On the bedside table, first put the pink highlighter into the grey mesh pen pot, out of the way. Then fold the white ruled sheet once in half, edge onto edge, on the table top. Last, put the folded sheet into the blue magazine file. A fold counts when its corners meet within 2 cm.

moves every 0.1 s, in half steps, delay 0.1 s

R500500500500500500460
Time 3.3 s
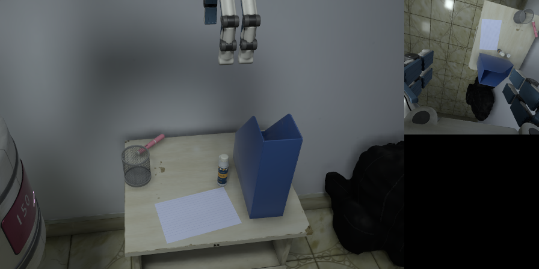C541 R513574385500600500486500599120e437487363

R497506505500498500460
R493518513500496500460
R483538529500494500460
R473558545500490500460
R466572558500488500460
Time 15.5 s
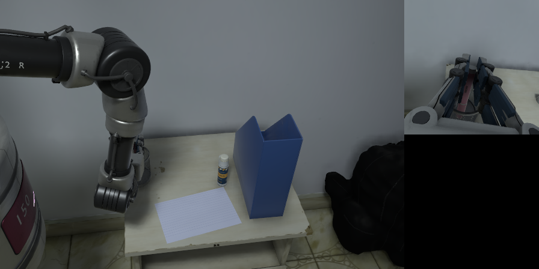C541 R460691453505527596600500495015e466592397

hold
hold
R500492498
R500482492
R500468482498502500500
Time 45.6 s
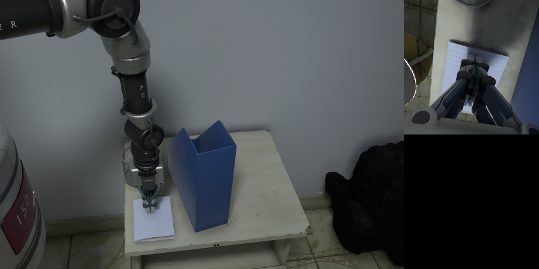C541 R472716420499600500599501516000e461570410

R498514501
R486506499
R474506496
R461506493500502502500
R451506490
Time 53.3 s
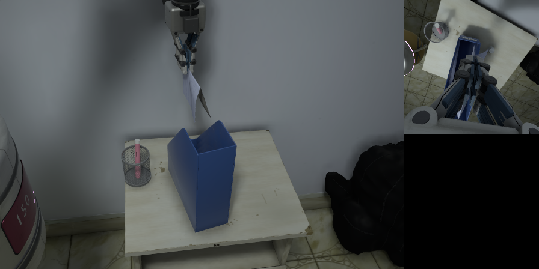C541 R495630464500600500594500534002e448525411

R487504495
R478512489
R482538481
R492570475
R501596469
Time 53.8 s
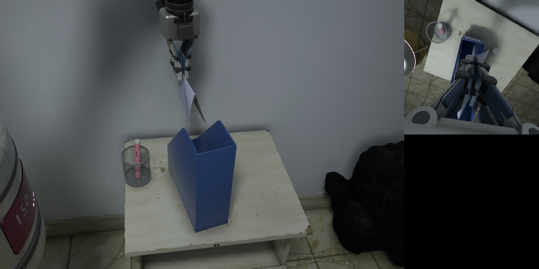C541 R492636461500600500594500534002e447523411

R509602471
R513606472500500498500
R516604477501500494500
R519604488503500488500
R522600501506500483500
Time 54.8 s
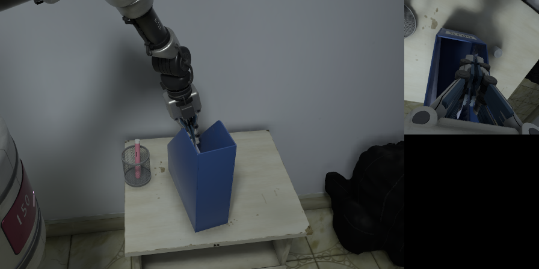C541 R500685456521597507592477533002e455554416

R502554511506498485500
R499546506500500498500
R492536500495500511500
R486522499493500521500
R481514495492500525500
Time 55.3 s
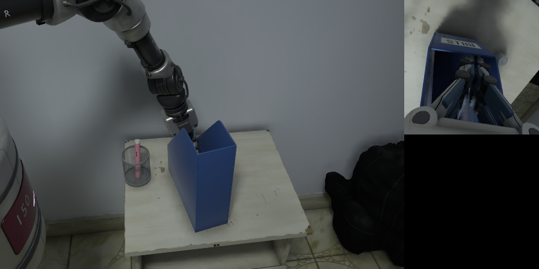C541 R500697457526596508591473533002e454566418

R481510495492500525500
R481510493492500525500
R483510494495500521500
R486508497496500517513
R492504498
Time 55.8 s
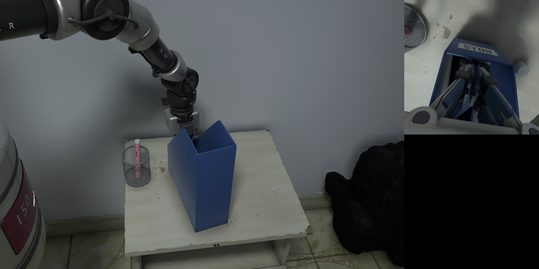C541 R494700456503600501594497534002e455574416

hold
hold
hold
hold
R500496500
R500484500
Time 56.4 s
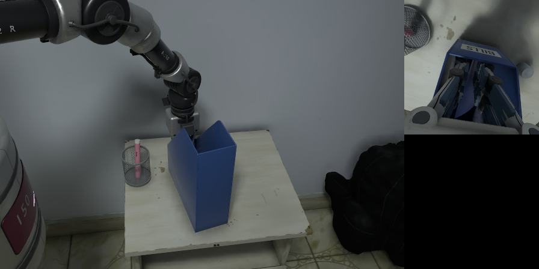C541 R494701456500600500594499534015e456576415

R502468499
R505446497
R507428498500500502500
R509414498
R510406494
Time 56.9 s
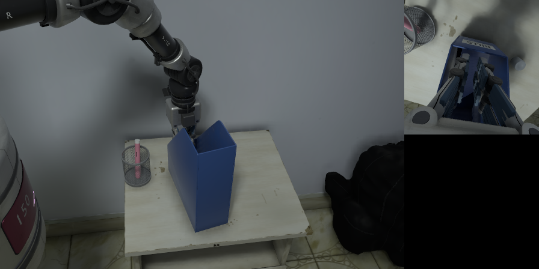C541 R495690455500600500594500534015e457564415

R507398489
R506394485500500500513
R504394476502500500500
R500398465503500503500
R498408450505500503500
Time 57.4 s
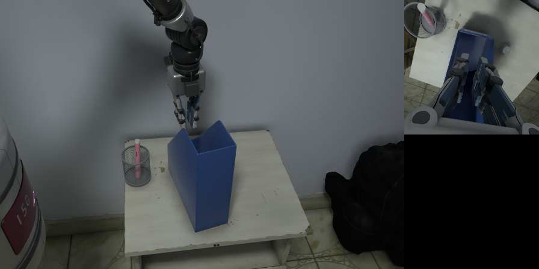C541 R496663452500600502594499534019e456539411

R499416438507500504500
R500430422507500504500
R505444413509498504500
R505456402509498506500
R506470407507500504500
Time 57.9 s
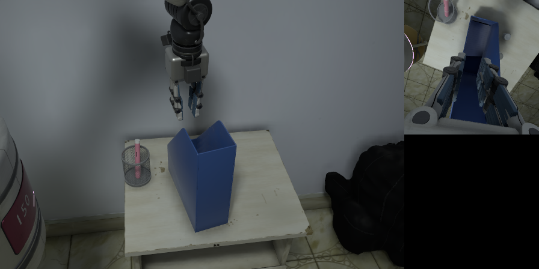C541 R496642434498600509594499534028e455516396

R505494435503500503500
R501512469501500502500
R500514492
R500506498
hold
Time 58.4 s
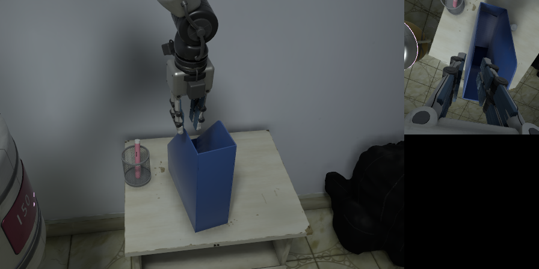C541 R497640420495599513594500534028e457511387

hold
hold
hold
R500518502
R499540506
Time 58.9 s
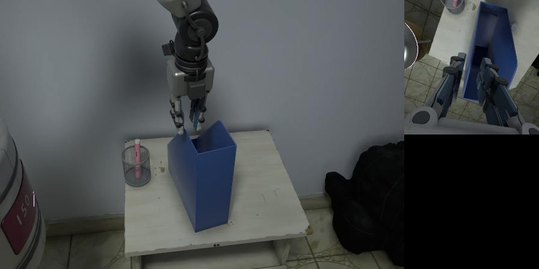C541 R497640420495599513594500534028e457511387

R496558507
R496562509
R496554507
R499540506
R500522502
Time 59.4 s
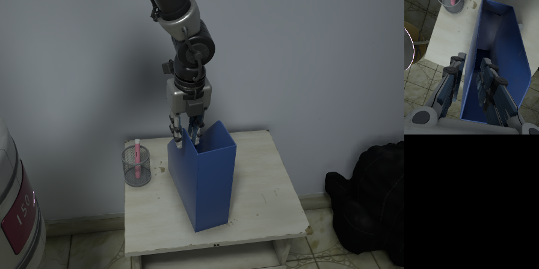C541 R496654422495599513594500534028e462521391

hold
hold
R500498500500500500472
hold
hold
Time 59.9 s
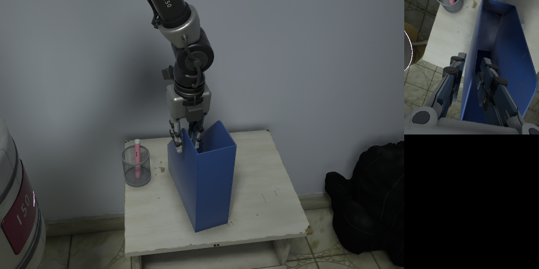C541 R496656422495599513594500534026e463523392

hold
hold
hold
hold
hold
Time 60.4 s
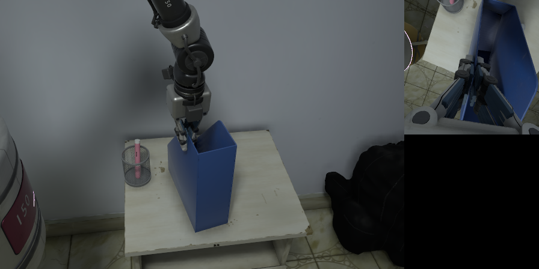C541 R496656422495599513594500534003e463523392

hold
R500492500
R500478500
R500456500
R502436500
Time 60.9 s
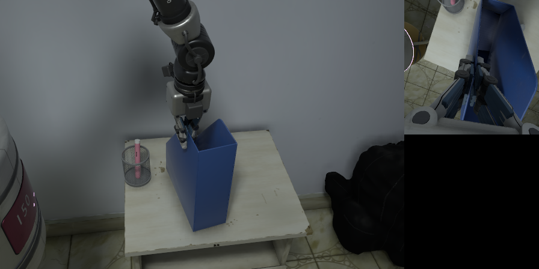C541 R496653422495599513594501534003e462521391

R500418500
R500408500
R501404502
R505410503500502500500
R519420507502504499500
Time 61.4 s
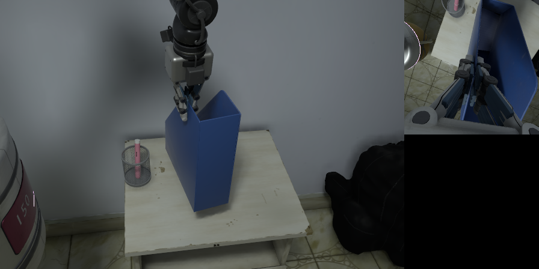C541 R496631422495599513594501534003e454508386

R535436510502504499500
R552452515500508500500
R565470520500510500500
R581484524500512498500
R592494526503514497500
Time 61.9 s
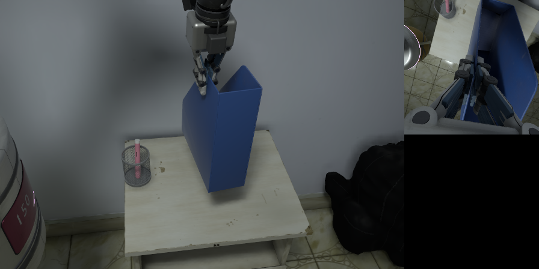C541 R507618425495599512596501529003e453505384

R596500527503514497500
R592504528502514499500
R583514524500512498500
R569530521501510496500
R552546517503508497500
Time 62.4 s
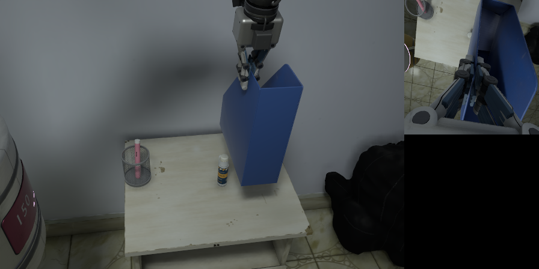C541 R532620432496599513599502516003e465524388

R536560513503506497500
R521574507
R509586504
R504592501
R502590500
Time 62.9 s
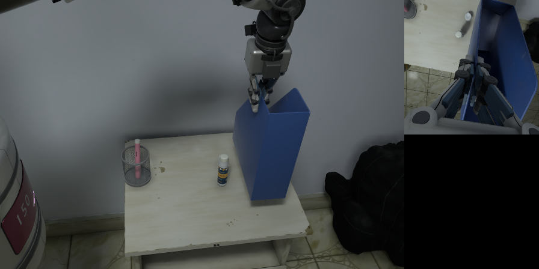C541 R539639434498599514599500512003e472543391

R500576500
R500558502
R502536500
R502520500
R500508500
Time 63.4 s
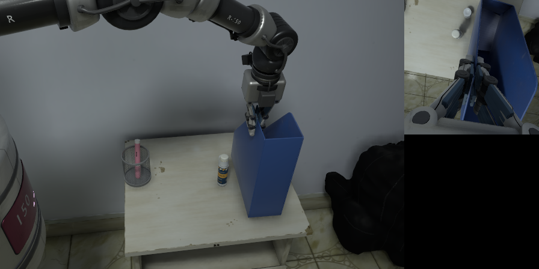C541 R539655435498599514599500512003e474556392

R500504500500500500520
R500504500
hold
hold
hold
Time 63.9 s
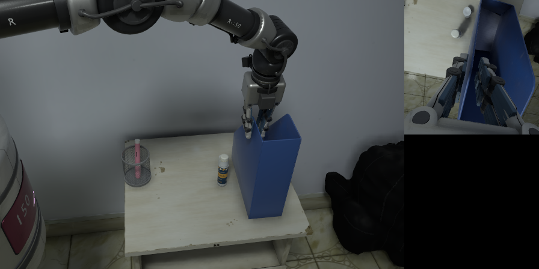C541 R539656435498599514599500512025e474558392

hold
R500496500
R500478498
R499456494
R498428489
R494412484500500500524
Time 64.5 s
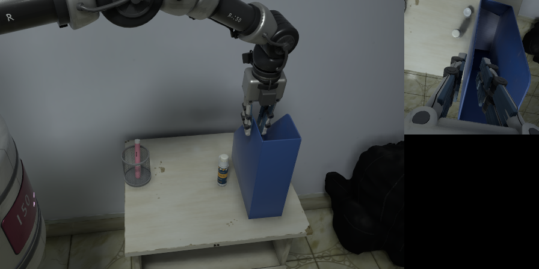C541 R539652434498599514599500512026e474554391

R477408478
R458422471
R451444474
R458464479
R476484488
